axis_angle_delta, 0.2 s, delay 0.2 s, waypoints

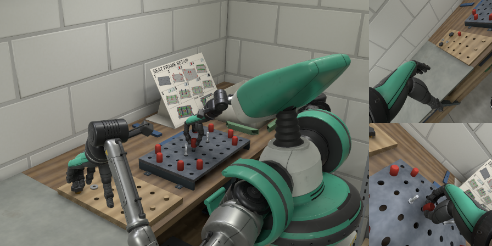R 564 -277 87, 2 -1 -100, 100 2 1, 16, tips 15 29 124, 24 60 126, 6 62 125, -10 43 56, -22 42 51. L 359 382 270, 0 0 -100, -97 24 0, 96, tips 15 12 123, 21 -106 124, 4 -106 125, -13 -107 122, -28 -104 102. Base. Camera -306 920 804, 56 -73 -40, -79 -61 1

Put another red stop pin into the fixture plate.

right position: 0.2 0.1 -0.8; rotation: -0.39 -0.91 -0.16 0.2; gripper: 0.0; thumb: 0.1 1.1 -0.3; index: -0.1 -0.5 -0.2; middle: 0.0 -0.6 -0.2; ring: -0.1 0.0 0.0; little: 0.0 0.0 0.0
left position: 0.0 0.0 -0.1
base: 0.0 0.0 0.0
